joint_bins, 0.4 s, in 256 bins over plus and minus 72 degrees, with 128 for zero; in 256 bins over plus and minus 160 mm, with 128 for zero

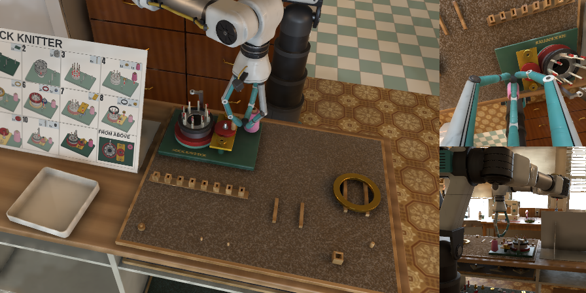R joints 80 36 -83 100 -99 92 15, 482 -76 909, -1 0 -100, -66 -75 1, 12, tips 0 -12 200, 13 5 199, -9 9 199. Torso joints 372. Base. Camera 1214 7 1583, -68 -13 -72, -23 97 4

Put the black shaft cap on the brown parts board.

122 111 124 114 120 122 132 0 128 126 128 131 129 129 126 128 129 128 128 128 128
